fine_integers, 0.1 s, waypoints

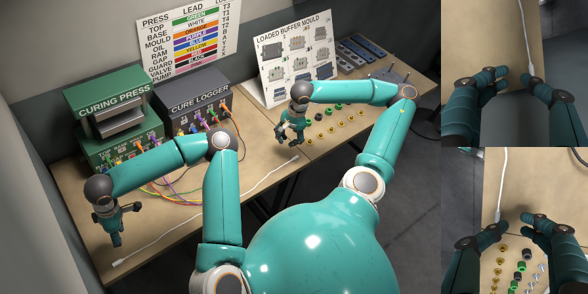R 412 -288 91, 1 -1 -100, 96 27 0, 16, tips 0 -17 146, 12 16 147, -12 16 146. L 404 359 95, -1 2 -100, -96 28 2, 16, tips 0 17 146, 12 -16 147, -12 -16 147. Base. Camera -78 385 1025, 50 -38 -78, -56 -83 5
41234,-28753,9074,18850,24938,-99,1626,0,-1709,14568,1152,1634,14659,-1152,1620,14643,40448,35863,9461,-18877,25056,370,1634,0,1719,14581,1152,-1643,14654,-1151,-1608,14665,0,0,0

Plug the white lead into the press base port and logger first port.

38726,-30679,7074,20768,23369,-202,1647,0,-1790,14488,1151,1709,14625,-1152,1609,14647,38521,38371,7461,-20901,23372,477,1769,0,1801,14557,1151,-1735,14695,-1151,-1692,14680,37,36,4
